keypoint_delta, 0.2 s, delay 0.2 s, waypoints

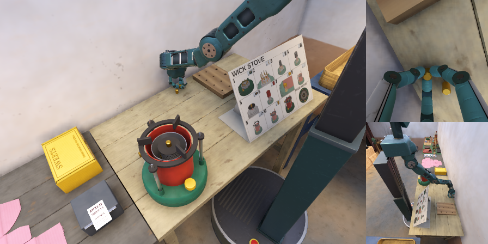R -76 686 933, 6 98 20, -28 21 -94, 11, tips 0 -13 153, 12 7 153, -12 7 153. Base. Camera 707, -6 72 69, 100 9 0

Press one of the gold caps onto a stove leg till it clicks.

R494477490511491534490507465t500539468i454474448m545474449 B500500501
